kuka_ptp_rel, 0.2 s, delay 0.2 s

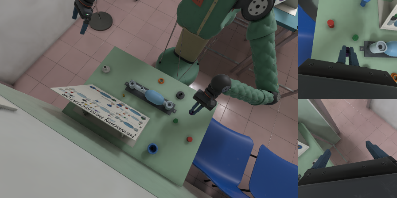R joints 21 70 -7 129 -131 96 59, 661 -525 978, 55 -27 -79, -43 -90 0, 110. L joints 31 51 -27 133 -140 92 45, 683 287 889, 63 -4 -78, -7 -100 0, 10. Torso joints 564. Base. Camera 981 137 1630, -28 -12 -95, -57 82 6

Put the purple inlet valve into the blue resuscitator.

R: PTP_REL {A1 -0.19, A2 0.00, A3 0.02, A4 0.07, A5 -0.12, A6 -0.09, A7 0.08}
L: PTP_REL {A1 4.70, A2 -3.69, A3 -3.88, A4 -1.33, A5 -0.42, A6 2.03, A7 1.27}
L: GRIP(0.2)
SET_torso({t1 1.6})
